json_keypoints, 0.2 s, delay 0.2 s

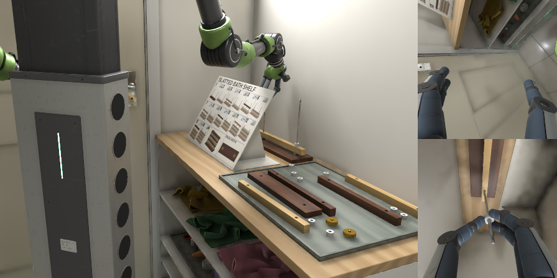R 659 -358 191, 10 25 -96, -79 60 8, 5, tips 0 -12 145, 12 11 147, -12 10 147. L 237 193 66, 75 -13 -64, -63 11 -77, 126, tips 0 75 145, 12 -74 147, -12 -74 147. Base. Camera -929 -583 475, 92 27 -28, 29 -96 2
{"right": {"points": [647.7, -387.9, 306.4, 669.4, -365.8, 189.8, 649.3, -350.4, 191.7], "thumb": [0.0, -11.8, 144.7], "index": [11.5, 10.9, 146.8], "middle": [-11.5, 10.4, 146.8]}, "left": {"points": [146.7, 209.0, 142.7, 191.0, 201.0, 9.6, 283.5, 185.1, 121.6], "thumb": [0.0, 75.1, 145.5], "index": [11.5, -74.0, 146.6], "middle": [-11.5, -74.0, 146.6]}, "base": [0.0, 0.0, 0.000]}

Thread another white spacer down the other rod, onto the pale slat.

{"right": {"points": [641.2, -401.4, 218.5, 666.3, -364.9, 106.6, 650.4, -353.0, 108.6], "thumb": [0.0, -4.3, 141.7], "index": [11.5, 3.5, 143.5], "middle": [-11.5, 3.8, 144.0]}, "left": {"points": [146.6, 209.1, 142.6, 191.0, 201.1, 9.5, 283.4, 185.2, 121.6], "thumb": [0.0, 75.2, 145.4], "index": [11.5, -74.1, 146.5], "middle": [-11.5, -74.1, 146.5]}}
